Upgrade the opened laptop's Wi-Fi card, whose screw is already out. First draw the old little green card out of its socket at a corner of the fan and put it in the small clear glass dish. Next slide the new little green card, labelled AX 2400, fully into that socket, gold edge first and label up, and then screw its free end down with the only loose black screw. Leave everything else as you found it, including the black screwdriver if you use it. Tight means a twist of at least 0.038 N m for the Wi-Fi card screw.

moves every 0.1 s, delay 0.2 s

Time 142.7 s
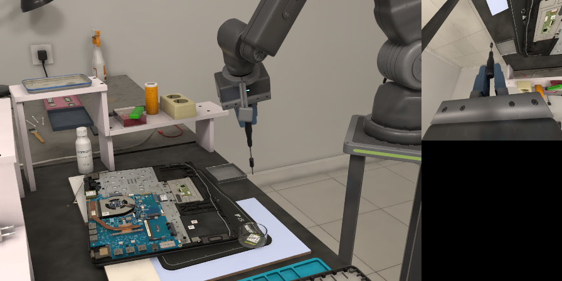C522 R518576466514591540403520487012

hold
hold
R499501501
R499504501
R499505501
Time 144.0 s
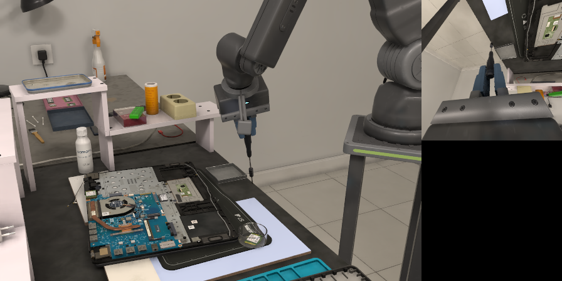C522 R517582466514591540403521487012

hold
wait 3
R501503493498500499507
R504508484497500499500
R505515475495501499500
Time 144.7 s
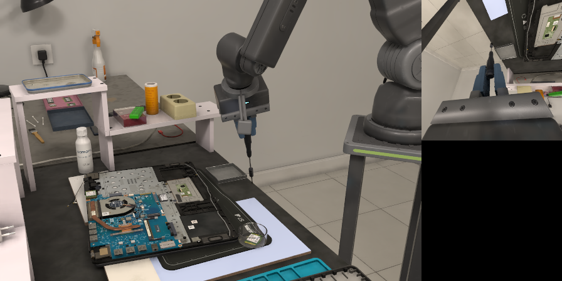C522 R517582466514591540403520487012

R506520471493502499507
R506524469493502499507
R509525470493501500500
R509527473493501500500
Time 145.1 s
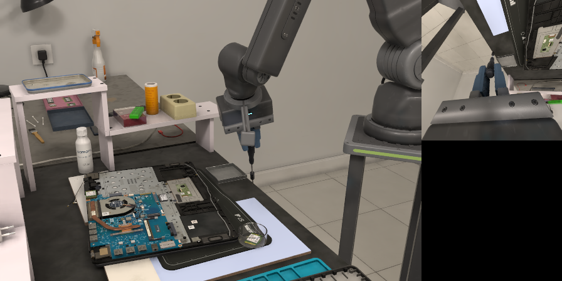C522 R519587457516592535403521487013

R509529477493501499500
R508531481493502499500
R509533483493502499500
R509534486493501499500
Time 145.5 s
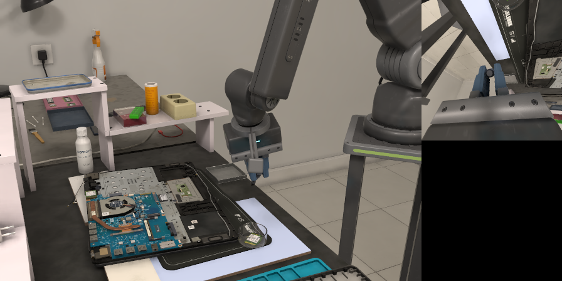C522 R523598446517595526403521487013

R509533489493501499500
R508527494493501499500
R507519497494501500500
R504510498
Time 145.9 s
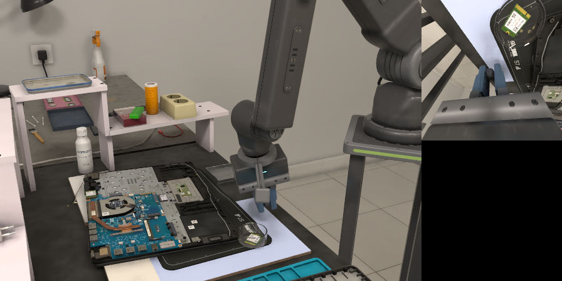C522 R527612440519597517403521487013

R502504498
hold
hold
hold
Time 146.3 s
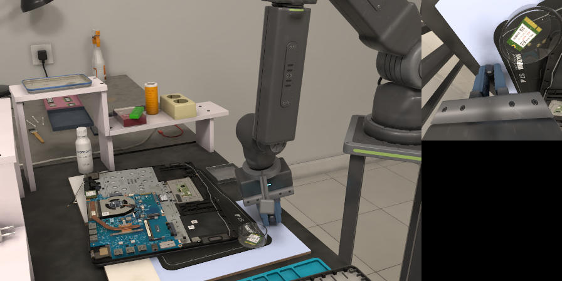C522 R529617439519597512403521487013

hold
R501501500499500500500
R501502500
R501503500
R500503500
R500503500
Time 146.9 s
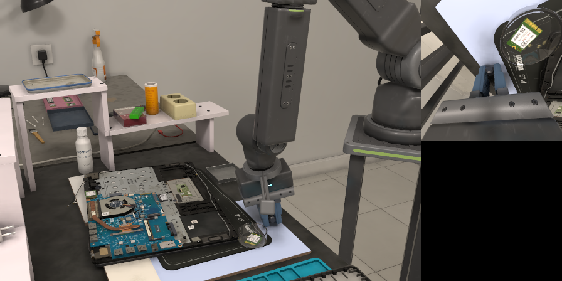C522 R529618439519597512403521487013

R500500500
hold
hold
hold
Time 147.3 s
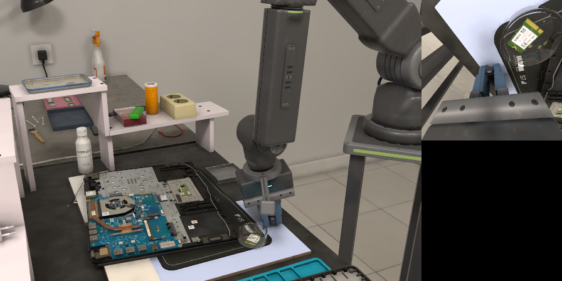C522 R529618439519598511403520486013

hold
hold
R499500500500500500511
hold
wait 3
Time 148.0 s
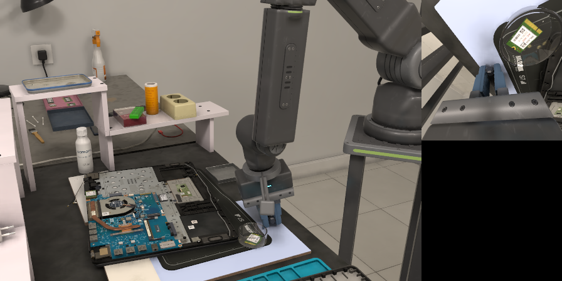C522 R529618439519597511403521486013

hold
hold
hold
R498493500
R497484500500500500540
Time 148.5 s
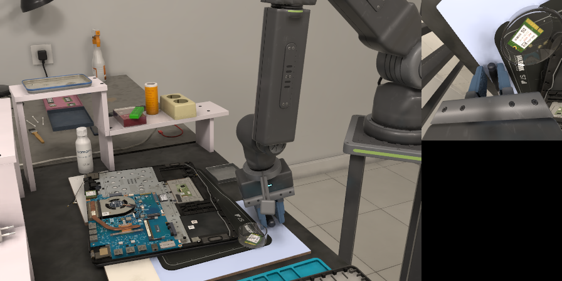C522 R529618439519597511403521486023

R496473500499497500540
R494468501498492500540
R491476505495484500540
R489490509493477500540
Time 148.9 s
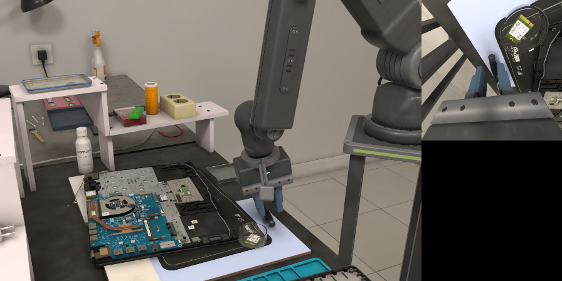C522 R527610439519598511404520483024

R487498510492473501540
R487500511492471501538
R487500512493471502500
R487501512494471503500
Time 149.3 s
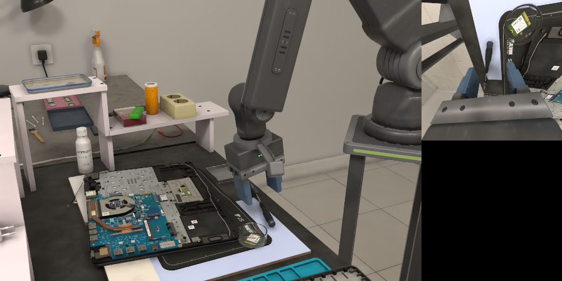C522 R523605442516598507412517456055

R487502513494471503500
R488503514495471503500
R488503515496471503500
R488503515496471504500
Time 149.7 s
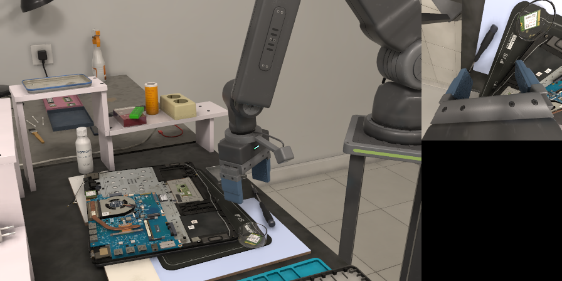C522 R517606448510599502442508419084

R488504516497471504500
R489505516498470505500
R490505517498470505500
R490505517499472505500
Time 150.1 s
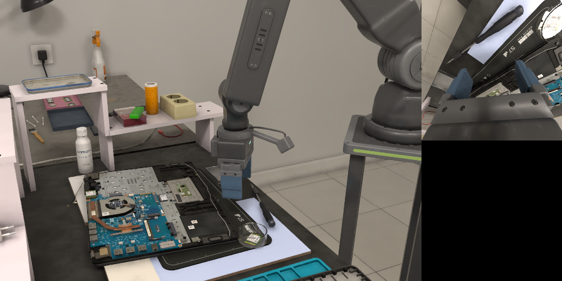C522 R512607454504600500479501402084

R491506516500475504500
R493507513501478503500
R495511509501485502500
R497516506500491502500
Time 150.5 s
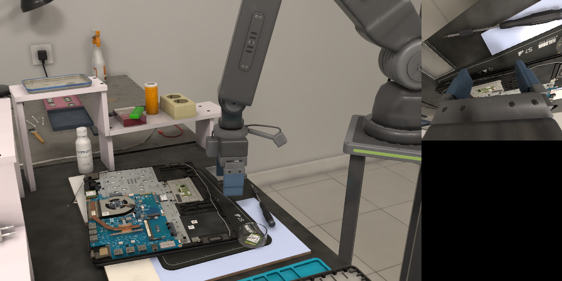C522 R508610461497600499518499402084

R499518503
R500516501
R500510500
hold
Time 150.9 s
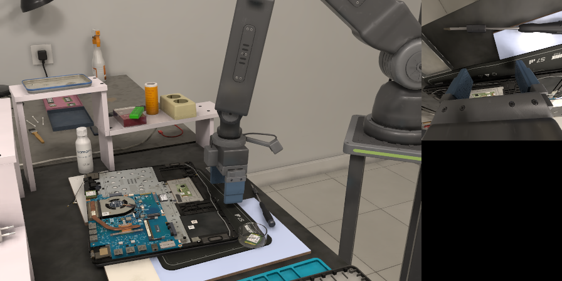C522 R507616463495600498529500404084

hold
hold
R497500499
R494500498
R490500497500499500500
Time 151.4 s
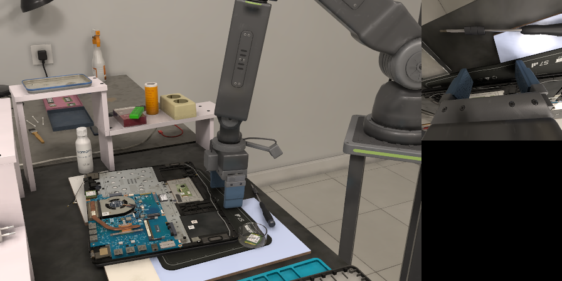C522 R507618463495600499529500404084

R489500498
R486500498500498500500
R483500498500497500500
R482499498500497501500
